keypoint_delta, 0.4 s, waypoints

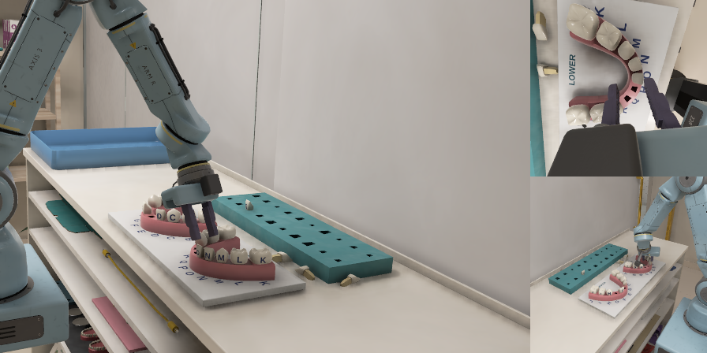R -78 387 1169, 32 88 -34, -64 -6 -76, 33. Base. Camera 471, 1 23 97, 100 -6 0

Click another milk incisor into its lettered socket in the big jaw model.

R555494517458521537498511517
